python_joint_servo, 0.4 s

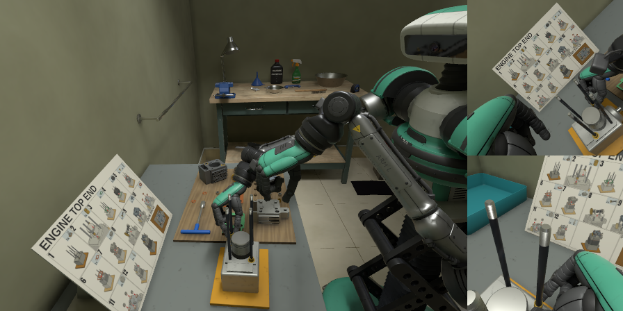R joints 68 4 -63 60 54 -51 48, 616 139 125, -14 49 -86, 98 19 -4, 2, tips 16 33 125, 16 55 126, 6 44 68, -10 41 61, -21 40 55. L joints 58 49 -23 113 58 -101 25, 506 247 317, -1 1 -100, -98 18 1, 12, tips 15 -28 124, 15 -65 125, 7 -44 74, -9 -40 66, -21 -39 59. Torso joints 277. Base. Camera 567 715 646, 5 -89 -44, -100 -3 -4
right.servo_j([1.192, 0.075, -1.107, 1.049, 0.939, -0.889, 0.835])
right.gripper.move(0.002)
right.move_thumb(0.016, 0.033, 0.125)
right.move_index(0.016, 0.055, 0.126)
right.move_middle(0.006, 0.044, 0.068)
right.move_ring(-0.010, 0.041, 0.061)
right.move_little(-0.021, 0.040, 0.055)
left.servo_j([1.016, 0.850, -0.396, 1.970, 1.009, -1.756, 0.443])
left.gripper.move(0.012)
left.move_thumb(0.015, -0.028, 0.124)
left.move_index(0.015, -0.065, 0.125)
left.move_middle(0.007, -0.044, 0.074)
left.move_ring(-0.009, -0.040, 0.066)
left.move_little(-0.021, -0.039, 0.059)
torso.move(0.277)
base.move(0.000, 0.000, 0.000)

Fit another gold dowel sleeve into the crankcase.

right.servo_j([1.164, 0.062, -1.114, 1.014, 0.928, -0.849, 0.817])
right.gripper.move(0.000)
right.move_thumb(0.017, 0.040, 0.123)
right.move_index(0.017, 0.049, 0.124)
right.move_ring(-0.010, 0.040, 0.062)
left.move_middle(0.006, -0.044, 0.074)
left.move_ring(-0.010, -0.040, 0.066)
left.move_little(-0.022, -0.040, 0.059)
